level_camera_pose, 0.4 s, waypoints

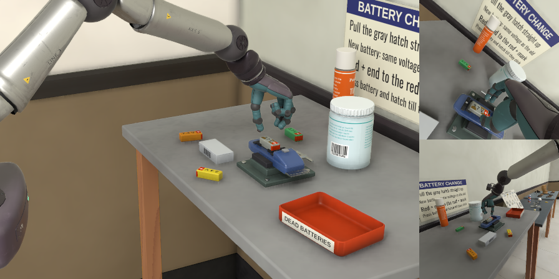R 135 556 1488, 0 100 0, 90 0 44, 35, tips 15 22 125, 24 71 125, 6 72 125, -10 40 66, -21 39 60. Base. Camera 1633, 0 37 93, 100 1 0
R534639622500600500590500544035t500500500i500500500m500500500r500500500l500500500 B500500500

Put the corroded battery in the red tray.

R534646622
